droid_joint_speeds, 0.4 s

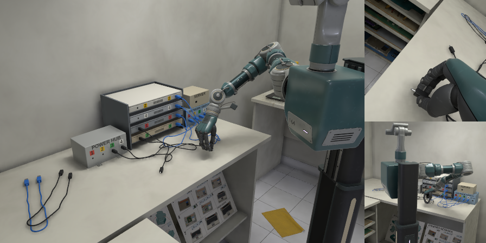R joints 72 111 -106 121 -63 33 130, 282 -354 44, -10 12 -99, 80 60 -1, 8, tips 15 36 124, 24 59 125, 6 59 125, -10 41 57, -21 40 52. Torso joints 720. Base. Camera 590 757 639, -15 -91 -38, -99 17 -1

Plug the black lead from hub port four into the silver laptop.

[0.15, -0.37, 0.38, -0.36, 0.23, 1.00, -0.60, 1.00, 0.001, 0.010, -0.004, -0.001, -0.005, 0.000, -0.001, -0.003, -0.002, 0.001, 0.005, -0.002, -0.001, 0.003, -0.003, 0.001, 0.000, 0.000, 0.000]
